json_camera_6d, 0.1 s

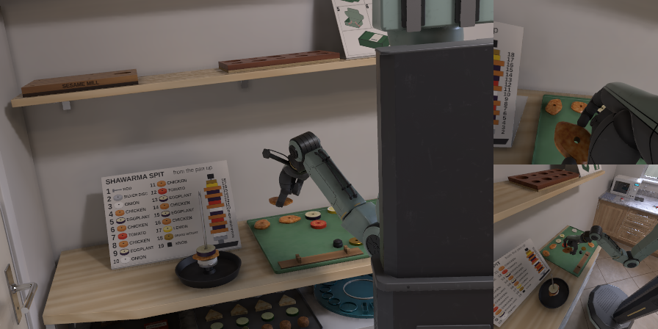R 105 116 1628, -26 90 34, 20 -30 93, 33, tips 21 21 134, 21 91 135, 8 53 77, -13 50 69. Base. Camera 1617, -9 -96 -28
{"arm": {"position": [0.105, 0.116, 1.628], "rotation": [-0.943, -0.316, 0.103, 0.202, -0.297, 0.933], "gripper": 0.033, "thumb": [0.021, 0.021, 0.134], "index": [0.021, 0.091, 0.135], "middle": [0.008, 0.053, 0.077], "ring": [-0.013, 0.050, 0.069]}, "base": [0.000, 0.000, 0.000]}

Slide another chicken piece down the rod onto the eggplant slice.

{"arm": {"position": [0.064, 0.093, 1.603], "rotation": [-0.948, -0.309, 0.075, 0.168, -0.287, 0.943], "gripper": 0.018, "thumb": [0.021, 0.024, 0.134], "index": [0.022, 0.088, 0.135], "middle": [0.008, 0.053, 0.078], "ring": [-0.013, 0.050, 0.069]}, "base": [0.000, 0.000, 0.000]}
